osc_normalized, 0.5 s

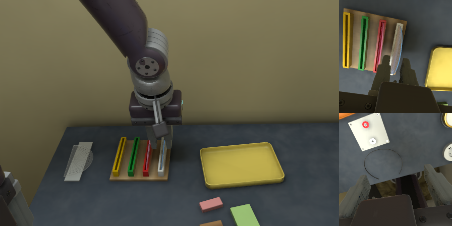R 413 32 256, 0 0 -100, 0 -100 0, 94. L 465 442 72, -2 16 -99, 99 13 0, 20. Camera 617 -87 552, -19 78 -60, 98 19 -7

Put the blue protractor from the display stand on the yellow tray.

[0.000, 0.000, 0.000, 0.000, 0.000, 0.000, -1.00, -0.016, 0.002, -0.108, 0.000, 0.000, 0.000, 0.57]
